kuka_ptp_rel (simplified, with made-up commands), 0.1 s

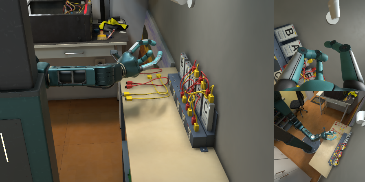R joints 101 -1 95 74 -67 -36, 173 -474 229, 42 -86 27, -73 -14 67, 25, tips 0 15 119, 22 13 152, -19 11 153. Torso joints 720. Base. Camera -957 -283 688, 87 -10 -48, -11 -99 0

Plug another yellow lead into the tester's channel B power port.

PTP_REL {A1 -0.75, A2 0.18, A3 0.45, A4 -2.00, A5 -0.44, A6 -2.46}
GRIP(24.9)
